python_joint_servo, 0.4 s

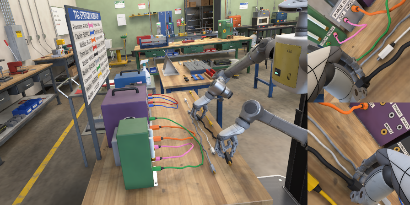R joints 38 41 -66 122 12 -93 69, 562 -148 22, 2 -21 -98, 100 9 0, 26, tips 15 30 134, 25 72 136, 7 72 136, -11 44 71. L joints 14 48 -31 128 16 -84 39, 549 317 48, 3 21 -98, -99 12 0, 20, tips 16 -32 134, 26 -67 135, 7 -68 135, -12 -47 60. Torso joints 800. Base. Camera 864 1138 650, -1 -93 -36, -99 5 -9
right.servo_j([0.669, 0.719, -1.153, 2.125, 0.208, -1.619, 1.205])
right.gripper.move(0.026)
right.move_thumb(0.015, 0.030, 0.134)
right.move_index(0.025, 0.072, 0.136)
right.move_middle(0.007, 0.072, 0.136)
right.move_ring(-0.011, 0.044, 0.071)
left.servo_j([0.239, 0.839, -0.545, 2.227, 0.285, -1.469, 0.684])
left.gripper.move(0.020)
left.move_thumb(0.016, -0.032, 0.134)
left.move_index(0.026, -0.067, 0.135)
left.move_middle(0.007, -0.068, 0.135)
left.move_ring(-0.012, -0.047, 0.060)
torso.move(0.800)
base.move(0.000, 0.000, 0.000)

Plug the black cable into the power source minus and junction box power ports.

right.servo_j([0.671, 0.716, -1.151, 2.109, 0.210, -1.607, 1.201])
right.gripper.move(0.008)
right.move_thumb(0.016, 0.038, 0.133)
right.move_index(0.025, 0.065, 0.135)
right.move_middle(0.007, 0.065, 0.134)
right.move_ring(-0.011, 0.044, 0.070)
left.servo_j([0.240, 0.839, -0.545, 2.226, 0.286, -1.469, 0.683])
left.gripper.move(0.005)
left.move_thumb(0.014, -0.058, 0.124)
left.move_index(0.024, -0.055, 0.131)
left.move_middle(0.006, -0.056, 0.130)
left.move_ring(-0.011, -0.046, 0.060)
